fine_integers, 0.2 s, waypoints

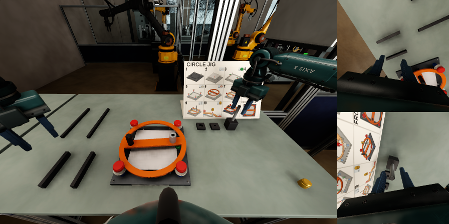R 518 -311 968, -1 2 -100, -87 -49 0, 38. L 311 349 1018, 0 0 -100, 79 -61 0, 46. Base. Head 0 38. Camera 116 0 1264, 79 0 -61, 0 -100 0
51802,-31129,96837,-27072,15762,282,3779,31111,34910,101807,-28153,-13862,43,4552,0,0,0,15,6623

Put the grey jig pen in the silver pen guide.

51701,-31129,94438,-27064,15764,273,3779,31104,34905,101812,-28151,-13864,40,4552,5,1,-2,18,6622
